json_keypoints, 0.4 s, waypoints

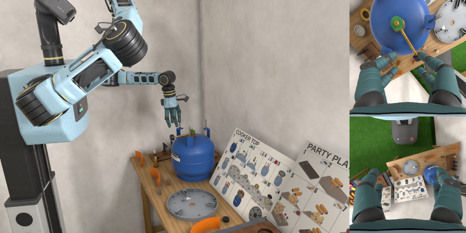R 281 48 1338, 0 0 -100, 0 100 0, 112, tips 19 -66 131, 19 66 131, -19 66 131, -19 -66 131. L 462 360 989, 10 -3 -99, -31 -95 0, 41, tips 19 29 131, 19 -29 131, -19 -29 131, -19 29 131. Base. Camera 371 -1014 1466, 7 95 -31, 99 -9 -5
{"right": {"points": [281.3, 48.2, 1457.9, 280.9, -17.8, 1338.0, 280.9, 113.9, 1337.8], "thumb": [18.6, -65.8, 131.2], "index": [18.6, 65.7, 131.2], "middle": [-18.6, 65.7, 131.2], "ring": [-18.6, -65.7, 131.2]}, "left": {"points": [449.6, 364.0, 1108.0, 452.0, 330.9, 988.7, 471.3, 389.1, 988.7], "thumb": [18.6, 28.6, 131.4], "index": [18.6, -28.9, 131.2], "middle": [-18.6, -28.8, 131.0], "ring": [-18.6, 28.7, 131.2]}, "base": [0.0, 0.0, 0.000]}

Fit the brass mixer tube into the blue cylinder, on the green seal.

{"right": {"points": [281.7, 48.7, 1457.8, 281.4, -17.4, 1337.9, 281.4, 114.3, 1337.7]}, "left": {"points": [372.3, 437.8, 1042.3, 368.3, 407.5, 922.3, 376.1, 468.1, 922.3], "index": [18.6, -29.0, 131.1], "middle": [-18.6, -28.8, 130.9], "ring": [-18.6, 29.4, 131.0]}, "base": [0.1, 0.1, 0.000]}
